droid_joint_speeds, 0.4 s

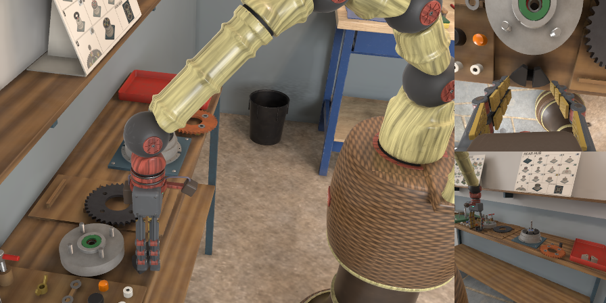R joints -32 34 30 69 2 47 22, 588 395 41, 0 0 -100, 15 -99 0, 72. Torso joints 246. Base. Camera 373 1166 800, 7 -84 -54, -99 -12 6

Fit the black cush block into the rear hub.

[0.01, -0.08, -0.03, 0.04, 0.00, 0.08, -0.01, 0.51, 0.000, 0.000, 0.000, 0.000]
